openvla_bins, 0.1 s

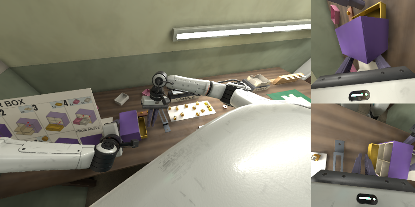R -29 114 581, -19 85 49, -94 -1 -34, 13. L -189 129 549, -17 -8 98, 16 98 11, 70. Base. Camera 552, 0 -65 -76

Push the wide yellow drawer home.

120 130 127 128 128 128 25 128 128 128 128 128 128 139 128 128 128
